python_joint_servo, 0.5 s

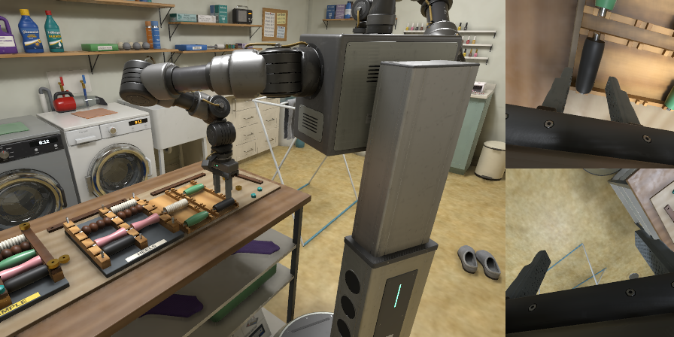R joints 135 33 -90 137 -76 43 -160, 339 -189 452, 0 0 -100, 0 100 0, 110. L joints 83 56 -120 137 -67 -28 103, 300 340 84, 0 0 -100, 89 45 0, 44. Torso joints 833. Base. Camera -610 589 582, 85 -34 -40, -36 -93 1
right.servo_j([2.361, 0.570, -1.575, 2.386, -1.327, 0.755, -2.801])
right.gripper.move(0.110)
left.servo_j([1.448, 0.983, -2.089, 2.396, -1.172, -0.495, 1.802])
left.gripper.move(0.044)
torso.move(0.833)
base.move(0.000, 0.000, 0.000)

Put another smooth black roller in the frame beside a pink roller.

left.servo_j([1.433, 0.973, -2.088, 2.387, -1.163, -0.505, 1.800])
